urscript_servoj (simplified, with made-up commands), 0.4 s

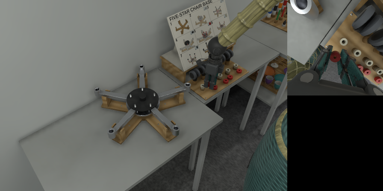R joints 161 27 -8 131 -44 -33 17, 529 -383 79, 1 0 -100, 7 -100 0, 26. Torso joints 532. Camera 192 629 1033, 43 -56 -71, -82 -57 -4
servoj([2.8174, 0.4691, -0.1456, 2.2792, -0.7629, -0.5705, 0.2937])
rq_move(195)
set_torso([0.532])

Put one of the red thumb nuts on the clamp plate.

servoj([2.8554, 0.5646, 0.0448, 2.2422, -0.8426, -0.7781, -0.1016])
rq_move(219)
